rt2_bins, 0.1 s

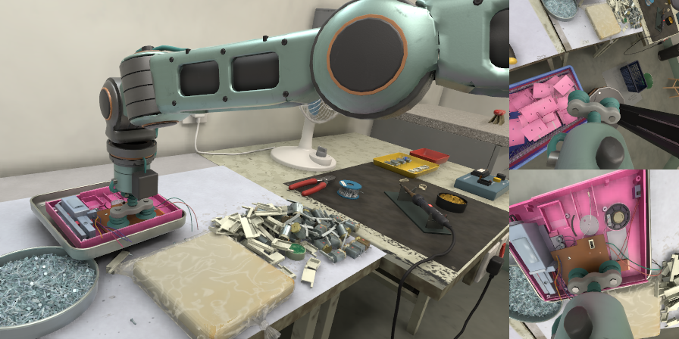R 666 -547 44, 0 -4 -100, -64 -77 3, 0. L 544 -22 289, -17 -54 -83, -96 -10 26, 40. Camera 479 -59 338, 1 -94 -34, -99 -6 13

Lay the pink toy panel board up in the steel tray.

0 128 128 126 128 128 128 255 128 128 128 128 128 128 0
